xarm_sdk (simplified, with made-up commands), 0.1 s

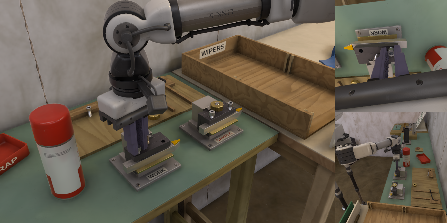R 655 -59 886, 0 0 -100, 5 100 0, 12. Base. Camera 291 246 1267, 57 -61 -55, -74 -67 -2
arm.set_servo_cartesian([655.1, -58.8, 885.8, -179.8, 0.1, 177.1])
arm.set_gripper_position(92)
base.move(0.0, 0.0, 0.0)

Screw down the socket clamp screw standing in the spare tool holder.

arm.set_servo_cartesian([656.4, -59.6, 886.0, -180.1, 0.5, 146.6])
arm.set_gripper_position(4)
base.move(-0.2, 0.0, 0.0)
